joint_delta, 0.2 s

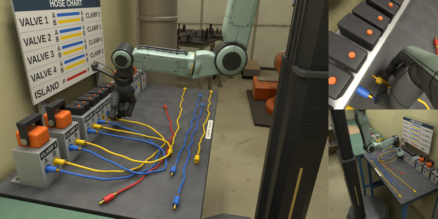R joints -9 1 96 -14 -91 103, 520 39 39, 17 41 -89, 0 -91 -42, 1, tips 23 41 128, 24 69 131, 8 54 75, -14 52 67. Torso joints 830. Base. Camera 154 866 462, 19 -90 -39, -98 -21 0

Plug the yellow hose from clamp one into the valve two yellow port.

R500520482503465527499t503511495i502490495m500499500r500500500 B500500500
